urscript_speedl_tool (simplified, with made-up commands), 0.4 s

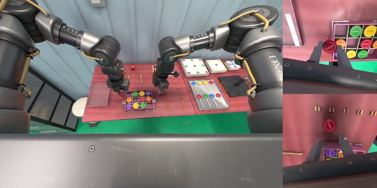R 109 529 347, 0 100 1, 36 0 -93, 45. L -120 501 301, 0 100 0, 99 0 -17, 36. Base. Head 0 60. Camera 599, 0 86 51, 100 0 0

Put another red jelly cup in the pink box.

right: speedl(in_tool([0.053, 0.010, 0.009, -0.02, -0.01, 0.19]), a=5)
right: rq_move(150)
left: speedl(in_tool([0.012, 0.160, 0.019, 0.02, 0.00, 1.06]), a=5)
left: rq_move(174)
set_base([0.000, 0.000, 0.000])
set_head([0.00, 0.00])
